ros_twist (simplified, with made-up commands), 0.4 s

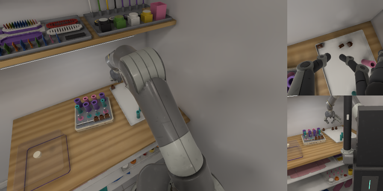R 726 340 132, 43 6 -90, 17 -98 1, 25, tips 0 -26 176, 30 125 157, 0 23 179, -30 124 157. Base. Camera 18 159 779, 66 2 -75, 3 -100 0

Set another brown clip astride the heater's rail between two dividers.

twist: {linear: {x: 0.061, y: -0.021, z: -0.010}, angular: {x: 0.00, y: -0.03, z: -1.04}}
gripper: {position: 0.025}
thumb: {thumb_x: 0.000, thumb_y: 0.000, thumb_z: 0.000}
index: {index_x: 0.000, index_y: 0.000, index_z: 0.000}
middle: {middle_x: 0.000, middle_y: 0.000, middle_z: 0.000}
ring: {ring_x: 0.000, ring_y: 0.000, ring_z: 0.000}
cmd_vel: {linear: {x: 0.000, y: 0.000}, angular: {z: 0.000}}
